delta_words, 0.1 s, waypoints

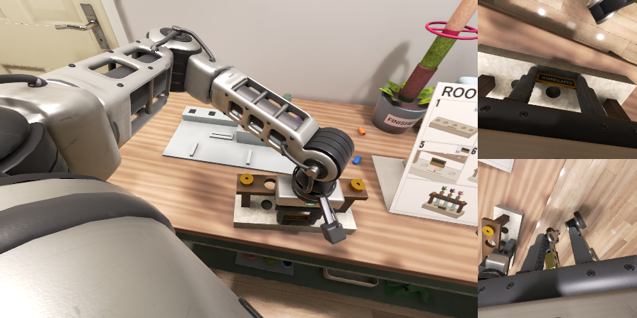R 319 252 86, 0 100 0, 51 0 -86, 36. L 124 432 208, 1 100 2, -100 1 7, 59. Base. Head 40 49. Camera 483, 0 75 66, 100 0 0

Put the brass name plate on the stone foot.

R away 1 L right 0 open 10 B501500499 E497499
